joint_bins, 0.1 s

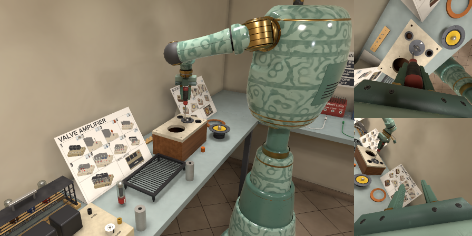R joints -15 52 27 102 -73 72 -145, 409 -390 478, 62 77 -16, 53 -26 81, 42. L joints 73 38 -93 92 103 -92 -141, 457 193 291, 0 0 -100, -70 -71 0, 29. Torso joints 568. Base. Camera -531 1053 735, 71 -58 -40, -63 -78 0

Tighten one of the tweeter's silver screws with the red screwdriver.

128 128 128 128 128 128 128 98 130 128 127 130 129 127 136 1 128 128 128 128
